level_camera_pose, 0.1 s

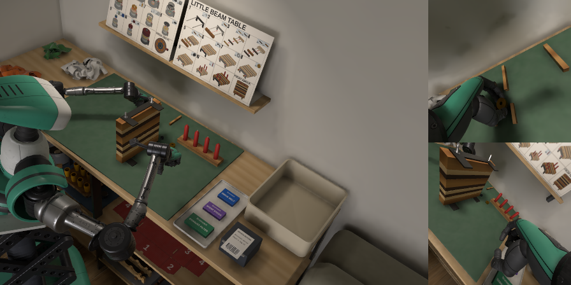R -25 1201 1146, 0 100 0, 35 0 94, 10, tips 18 29 106, 18 65 108, 7 44 74, -10 40 66, -21 40 60. L -172 1388 1699, 0 100 1, -34 1 -94, 19, tips 15 -30 124, 24 -65 125, 6 -64 125, -9 -40 60, -21 -40 54. Base. Camera 2232, 9 67 74, 99 -14 0
R494800537500600500535500594010t500500500i500500500m500500500r500500500l500500500 L457847675500600501466501406019t500500500i500500500m500500500r500500500l500500500 B500500500

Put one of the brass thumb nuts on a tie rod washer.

R494800537500600500535500594011 L457846675500600501466501406005t501485496i498508498m500508497r500499497l500499499
